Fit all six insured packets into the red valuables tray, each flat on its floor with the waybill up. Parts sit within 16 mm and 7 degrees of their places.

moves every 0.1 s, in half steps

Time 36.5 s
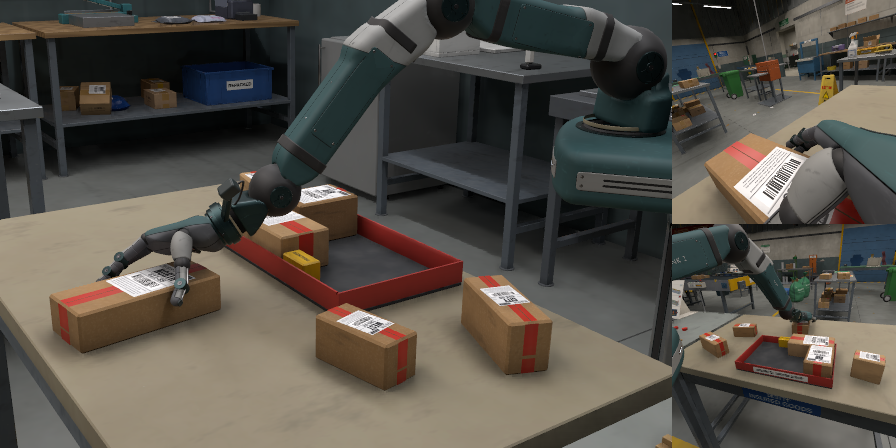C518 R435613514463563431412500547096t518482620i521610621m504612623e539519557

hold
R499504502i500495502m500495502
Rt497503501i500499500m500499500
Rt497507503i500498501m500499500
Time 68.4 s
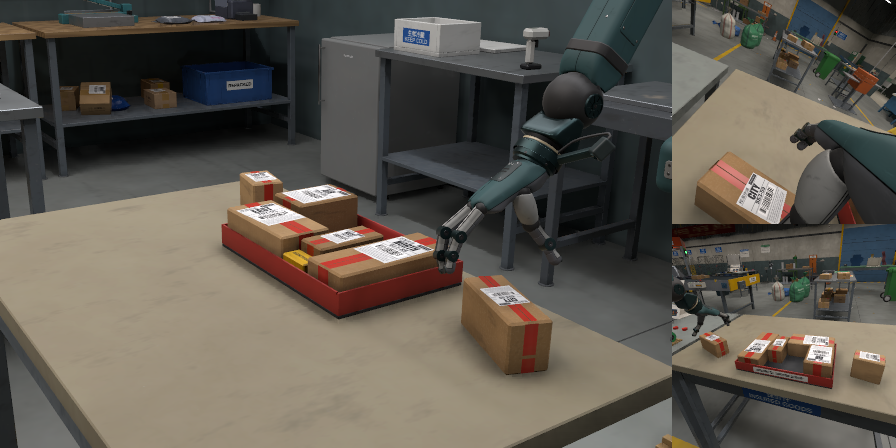C518 R555596497506597476403500478096t516473615i521620615m504620616e627478549

hold
hold
hold
hold
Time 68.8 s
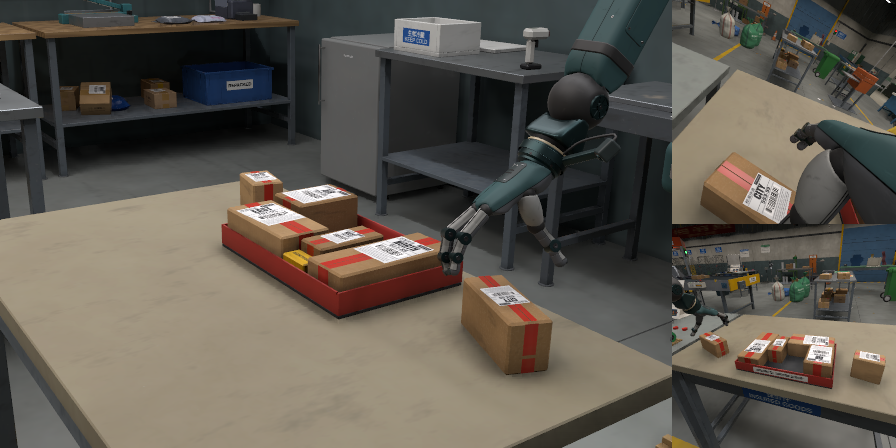C518 R556596496506597475402500478096t516473615i521620615m504620616e628478548

hold
R502524501t500507504i500491506m500490507
R502550501t500512507i500490507m500489508
R500556500i500490507m500488507
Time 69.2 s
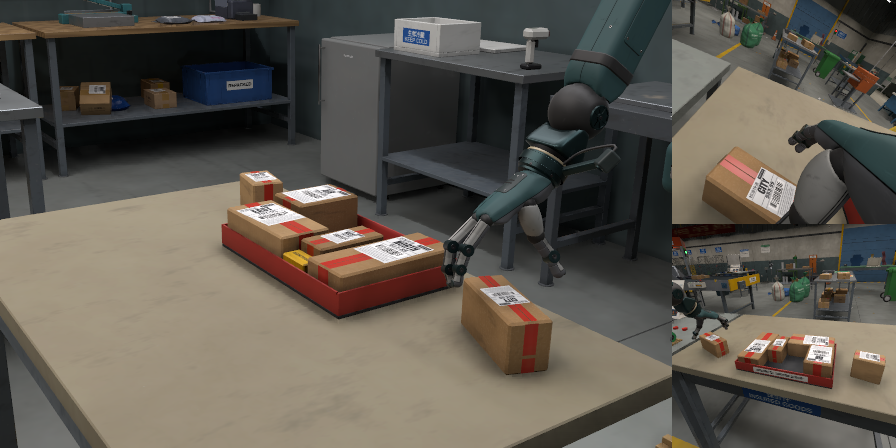C518 R556601496506597476402500478096t515478618i521614619m504614621e626481546

R500546500t500508505i500489506m500487504
R501526503i500488504m500487502
Rt500511503i500488503m500489501
R500502500t500512502i500491501m500488500
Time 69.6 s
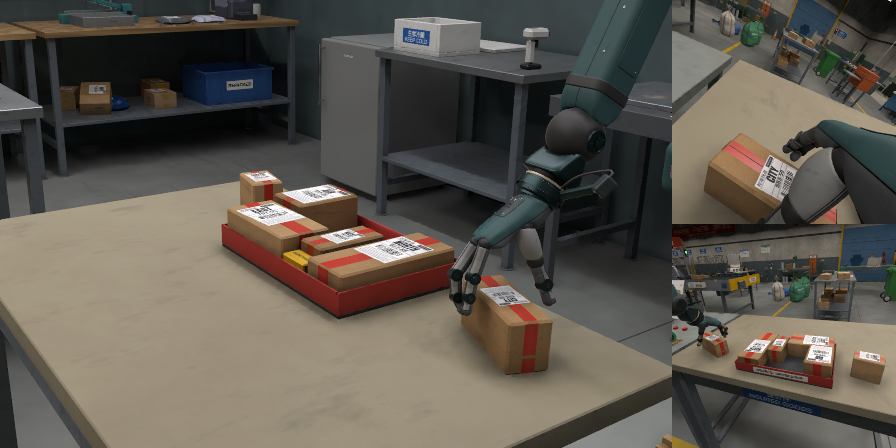C518 R556608496506597476402500478096t515487623i521600625m504599625e623484544

Ri500495500m500495500
Rt500506500i500496500m500495500
R500498500t499505500i500496500
Rt500505500i500496500
Rt500505501i500498500m500498500
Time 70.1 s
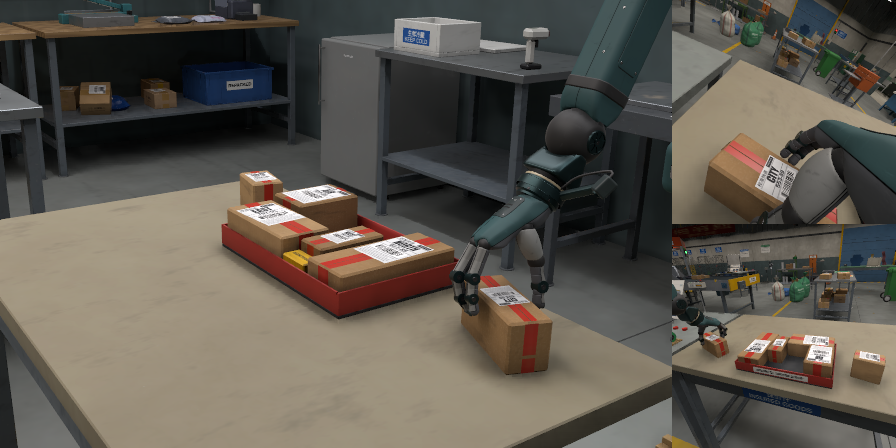C518 R556608496506597476402500478075t515501624i521591626m505591625e623485544

Rt500509501i500495501m500496500
R500498500t500510500i500491500m500495500
Ri500491500m500495500
Rt500500499m500495500
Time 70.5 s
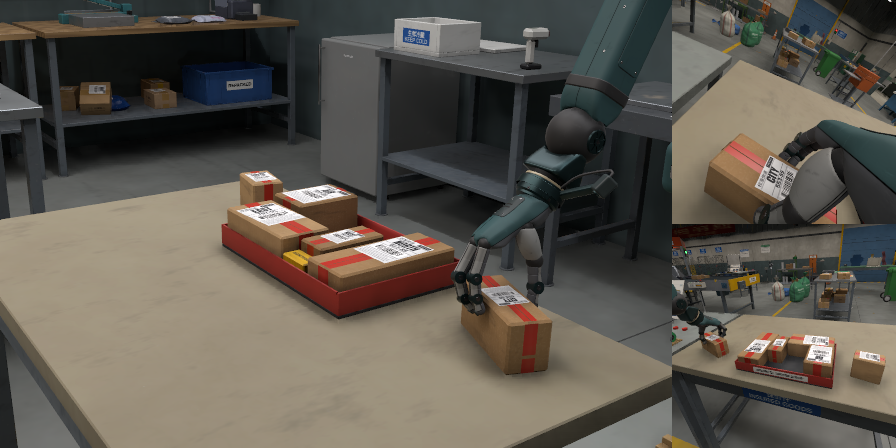C518 R556608496506597476402500478059t515511625i521583626m505586625e623485544

R500500500504494501500t500496500m500495500
R501500498511484504500t500502500i500498500m500499500
R501500496521472506500t500510500i500495500m500498500
R502500494528460510500t501516499i500491499m500498499
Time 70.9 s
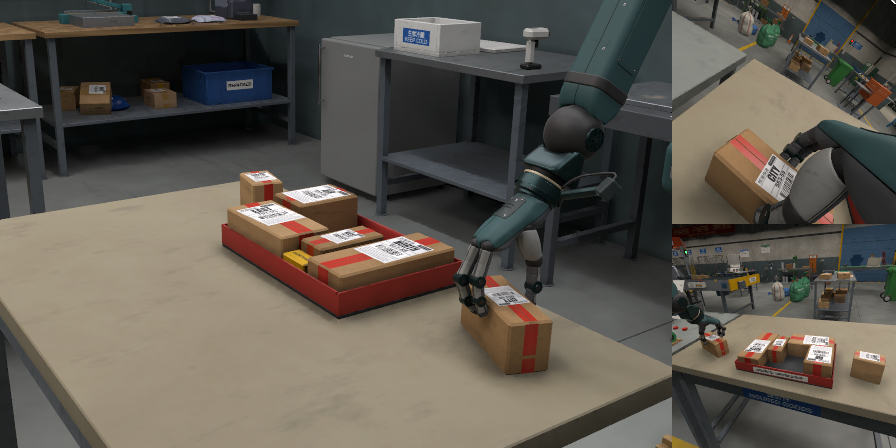C518 R556608496505599487407500464056t516512625i521582626m505583625e623485544

R504500495531454514500t500513499
R505500493530452517500t500512499i500489499m500496500
R507500494529450519500t499509499i500492499m500497500
R508502495528450523500t499507499i500493499m500498500
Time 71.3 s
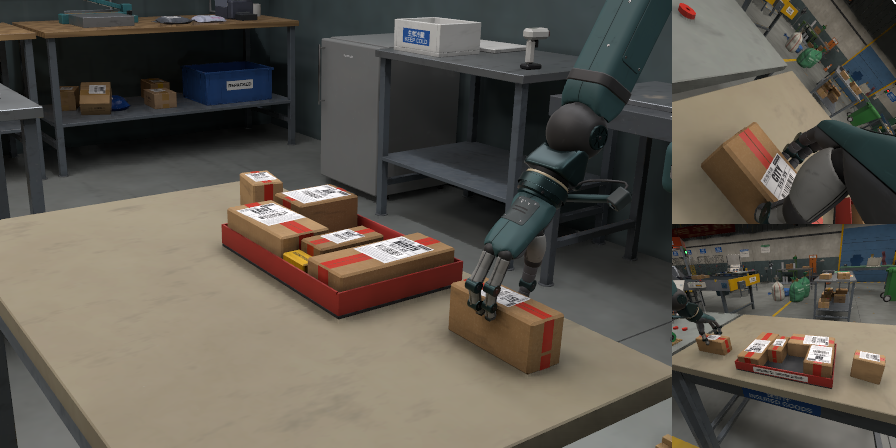C518 R556608496492599508426500433054t516512625i521581625m505581625e624485543

R508502496525452526500t499505500i500495500m499500500
R508502496524454528500t499504500i500496500
R508504496522458527500t499503500i500497500m500501500
R507504498518464526500t499503500
